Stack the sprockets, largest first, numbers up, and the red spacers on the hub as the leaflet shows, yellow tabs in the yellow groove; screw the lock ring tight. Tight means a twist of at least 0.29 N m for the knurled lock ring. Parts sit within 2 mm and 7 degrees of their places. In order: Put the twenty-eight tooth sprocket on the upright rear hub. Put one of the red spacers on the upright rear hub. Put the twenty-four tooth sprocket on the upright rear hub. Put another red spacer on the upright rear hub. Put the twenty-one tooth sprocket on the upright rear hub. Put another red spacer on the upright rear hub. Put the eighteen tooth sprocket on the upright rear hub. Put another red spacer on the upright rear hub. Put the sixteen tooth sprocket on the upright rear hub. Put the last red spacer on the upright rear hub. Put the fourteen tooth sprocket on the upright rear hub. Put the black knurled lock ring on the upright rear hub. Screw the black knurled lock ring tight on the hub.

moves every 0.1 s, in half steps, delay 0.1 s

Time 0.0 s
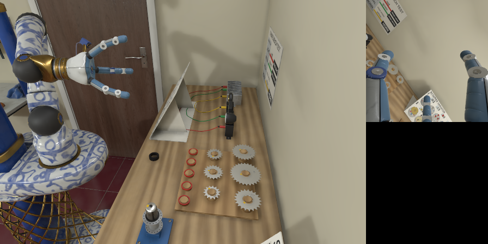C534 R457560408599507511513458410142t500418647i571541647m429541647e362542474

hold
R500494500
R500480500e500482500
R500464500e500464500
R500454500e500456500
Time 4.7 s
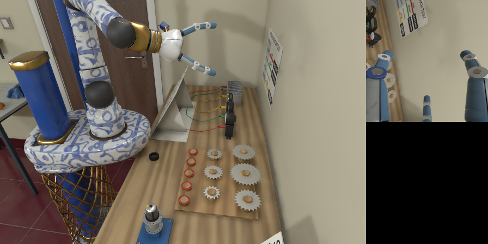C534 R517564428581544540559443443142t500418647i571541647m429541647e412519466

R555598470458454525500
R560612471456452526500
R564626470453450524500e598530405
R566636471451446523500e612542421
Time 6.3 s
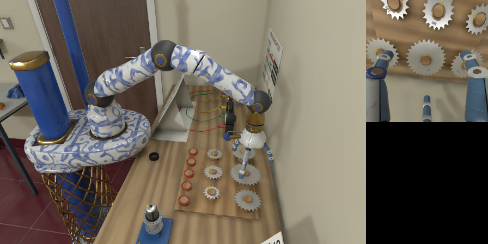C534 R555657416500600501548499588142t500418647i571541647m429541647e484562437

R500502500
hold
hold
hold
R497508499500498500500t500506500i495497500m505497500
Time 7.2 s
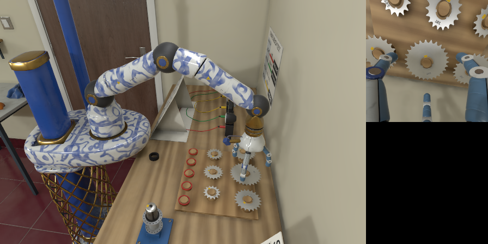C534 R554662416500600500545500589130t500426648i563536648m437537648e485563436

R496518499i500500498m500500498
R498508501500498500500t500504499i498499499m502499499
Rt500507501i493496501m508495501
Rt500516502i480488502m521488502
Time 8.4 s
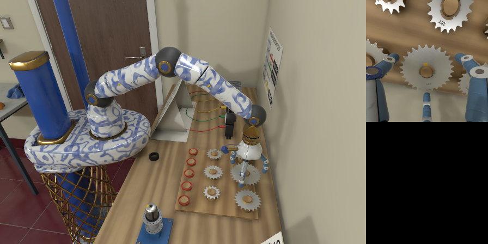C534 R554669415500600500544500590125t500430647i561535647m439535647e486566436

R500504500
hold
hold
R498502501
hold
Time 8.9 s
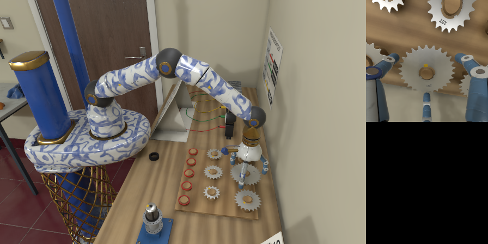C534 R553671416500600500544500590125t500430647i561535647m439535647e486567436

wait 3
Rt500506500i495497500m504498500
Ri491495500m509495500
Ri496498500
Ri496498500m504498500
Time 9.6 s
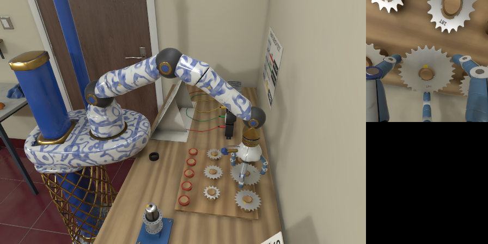C534 R554671416500600500544500590113t500435647i556532646m445532647e486566436

Rt500499500
Rt500503501i491495501m506497501
Rt500506501i489494501m510495501
hold
Rm509495501
Ri491495501
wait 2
R500496500
R500490500
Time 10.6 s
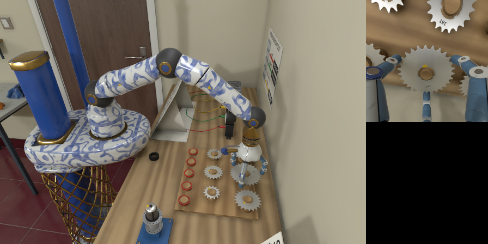C534 R553670416500600500544500590111t500435647i554531647m445531647e486566436

R500480500
R497470499
R495460498500504500500
R489456493500508500500
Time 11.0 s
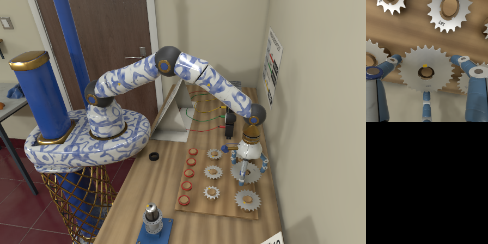C534 R553666415500600500544500590111t500435647i554531647m445531647e485563436

R470450481500510500500
R448446465500510500500
R426452451500512500500
R415464444502512499500
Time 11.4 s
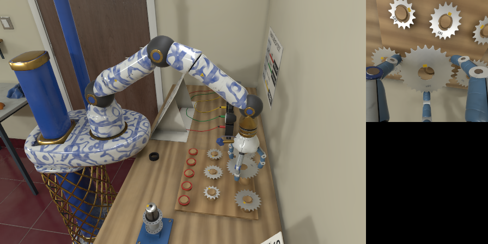C534 R543654408501600500552500586111t500435647i554531647m445531647e476552434

R410472442503512501500
R409472438501512502500
R410472440499512503500
R410472440501514502500
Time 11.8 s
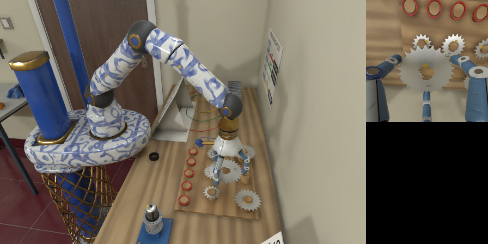C534 R526649397501600500558499581111t500435647i554531647m445531647e464541430

R410474440501512502500i491494501m508494501
R410476440501512502500
R410482440501512502500
R410486442501512502500
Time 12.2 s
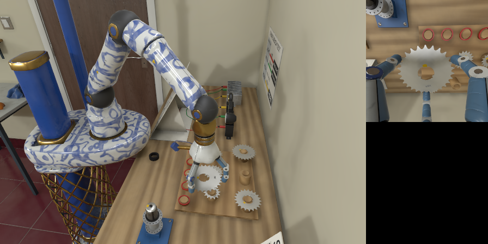C534 R504644383501600500566499575111t500434647i554530647m445530647e453535427

R421490449501512502500
R437494458501512502500
R459498472498510501500
R475500483498508501500
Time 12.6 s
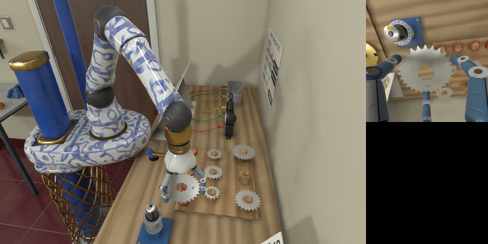C534 R491642374500600501572499569111t500434647i554530647m445530647e447533425

hold
hold
hold
R500498500
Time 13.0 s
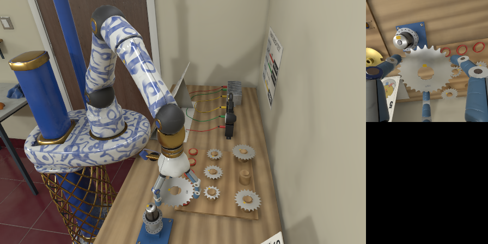C534 R489643373500600500574500568111t500434647i554530647m445530647e447533425

R497498499
R485500493i492494500m509496500
R468500486
R444500473
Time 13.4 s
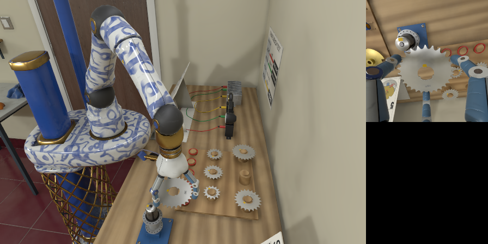C534 R484643370500600500574500568111t500434647i555530647m445530647e445533424

R429504465
R429512467501498502500
R445520475499498503500
R470522485
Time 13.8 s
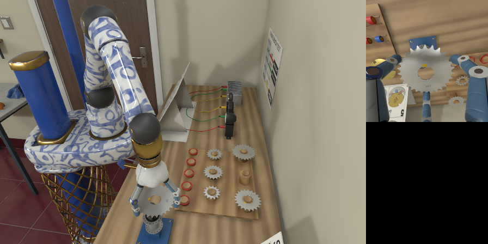C534 R471646364500600500573500568111t500434647i555529647m445530647e441533421

R488520496
hold
Ri491496501m507495501
R500498500
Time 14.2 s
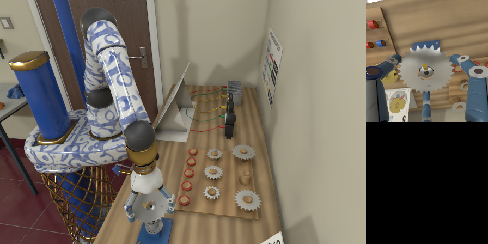C534 R470648364499600500573501568111t500434647i555529647m445530647e441534419

hold
R502500499
hold
R503500501
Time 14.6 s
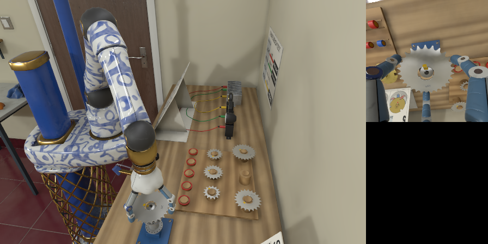C534 R471648364499600500573501568111t500434647i554530647m445530647e441534419

R503502501
R500504500
R500506500
R500506500i493494500m509495501
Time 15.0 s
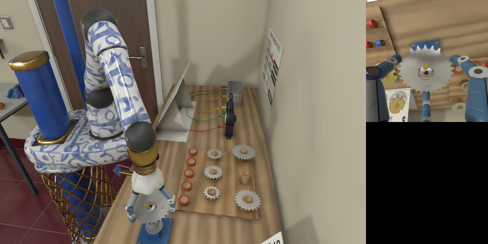C534 R471650364499600500573501568111t500434647i554530647m445530647e441534419

R500506500
R500506500
hold
hold
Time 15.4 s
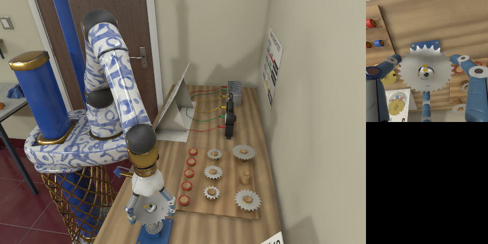C534 R471651364499600500573501568111t500434647i555529647m445530647e442535418

hold
R498500501
R498502501
hold
Ri491496501m508495501
hold
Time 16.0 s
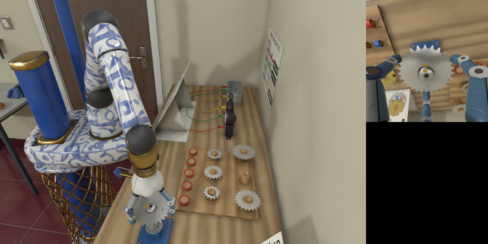C534 R471651364499600500573501568111t500434647i554530647m445530647e442535418

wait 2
R501500502
hold
R500500500
R500502500
hold
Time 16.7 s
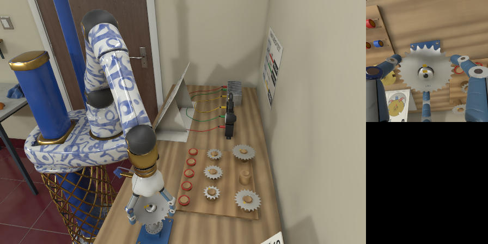C534 R471652364499600500573501568111t500434647i554530647m445530647e442535418

hold
R500500500
hold
R500502500
R500506500
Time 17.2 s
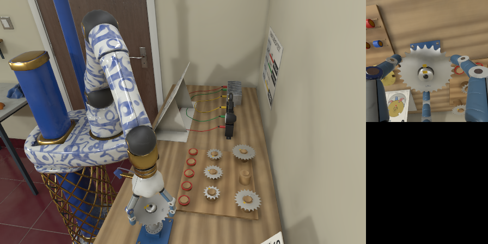C534 R471652364499600500573501568111t500434647i554530647m445530647e442535418

R500508500i492494501
R500510500
R500510500
R500510500
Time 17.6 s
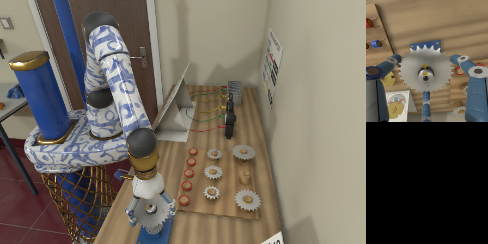C534 R471654364499600500573501568111t500434647i555529647m445530647e443536417

R500510500
R500510500
R500510500
R500510500
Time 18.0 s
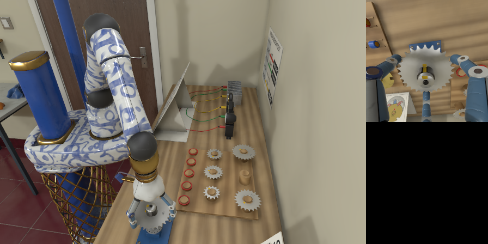C534 R471657364499600500573501568111t500434647i555529647m445530647e444537415

R500494500
hold
hold
R500500500
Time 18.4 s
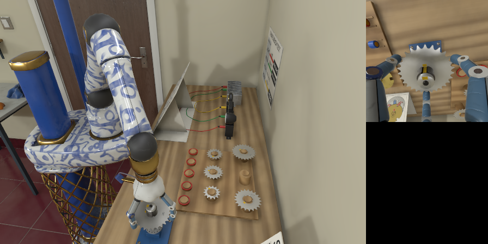C534 R471656364499600500573501568111t500434647i555529647m445530647e443537416

hold
hold
R500502500
R500506500i491496500m507494500
R500508500
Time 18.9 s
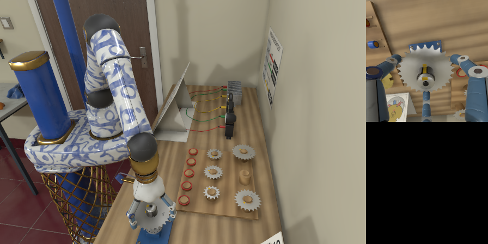C534 R471657364499600500573501568111t500434647i555530647m445529647e444537415

R500508500
R500510500
R500510500
hold
